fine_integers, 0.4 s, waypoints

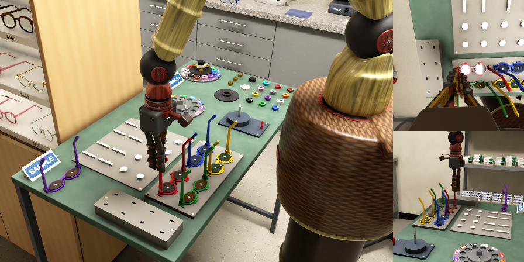R 530 121 108, 1 0 -100, -42 -91 0, 3. Base. Camera 378 920 754, 6 -83 -55, -100 -9 3
53021,12118,10795,-30684,6736,-205,260,0,0,0

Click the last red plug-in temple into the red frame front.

53035,12118,10444,-30689,6739,-197,4,0,-2,2
